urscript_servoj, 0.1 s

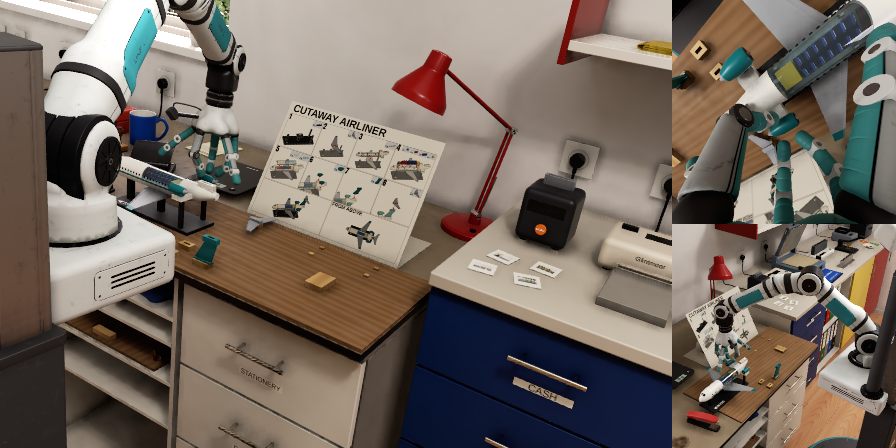R joints -26 44 79 3 63 20, 599 283 135, -12 0 -99, 99 7 -12, 29, tips 0 -23 146, 112 -36 130, 13 19 147, -13 18 146, -110 -36 132. Torso joints 620. Base. Camera -449 -786 661, 77 51 -39, 60 -79 13
servoj([-0.4596, 0.7728, 1.3718, 0.0595, 1.1080, 0.3560])
rq_move(208)
set_thumb([0.000, -0.023, 0.146])
set_index([0.112, -0.036, 0.130])
set_middle([0.013, 0.019, 0.147])
set_ring([-0.013, 0.018, 0.146])
set_little([-0.110, -0.036, 0.132])
set_torso([0.620])
set_base([0.000, 0.000, 0.0000])

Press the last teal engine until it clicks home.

servoj([-0.4604, 0.7737, 1.3696, 0.0596, 1.1088, 0.3580])
rq_move(207)
set_ring([-0.014, 0.019, 0.146])
set_little([-0.113, -0.036, 0.129])
set_base([0.000, 0.000, 0.0001])
